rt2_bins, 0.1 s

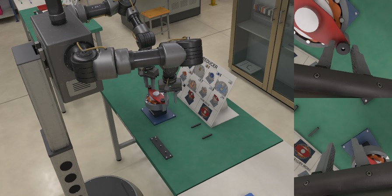R 458 -160 192, 0 0 -100, -91 41 0, 35. L 458 79 148, 0 0 -100, -47 88 0, 33. Base. Camera -126 -1241 1116, 32 75 -59, 89 -45 -9

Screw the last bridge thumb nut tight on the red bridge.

0 128 128 128 128 128 128 175 128 128 128 128 128 170 178 128 128 128
